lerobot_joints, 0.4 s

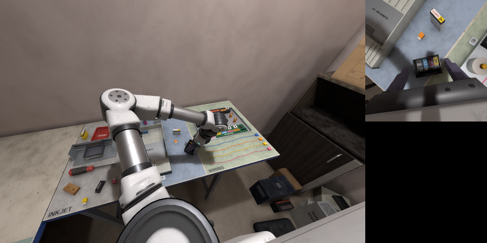R joints -20 106 104 124 98 93 -151, 619 -174 60, 30 35 -89, 75 -67 -1, 88. Torso joints 630. Base. Camera 249 -21 605, 69 -18 -70, -26 -97 0
{"j1.pos": -20.1, "j2.pos": 106.1, "j3.pos": 104.5, "j4.pos": 123.7, "j5.pos": 97.6, "j6.pos": 93.4, "j7.pos": -150.8, "grip.pos": 80, "t1.pos": 630.1, "forward.pos": 0.0, "left.pos": 0.0, "turn_left.pos": 0.0}

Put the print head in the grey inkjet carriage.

{"j1.pos": -19.0, "j2.pos": 103.7, "j3.pos": 108.1, "j4.pos": 123.2, "j5.pos": 101.2, "j6.pos": 91.8, "j7.pos": -152.1, "grip.pos": 80, "t1.pos": 630.1, "forward.pos": 0.0, "left.pos": 0.0, "turn_left.pos": 0.0}
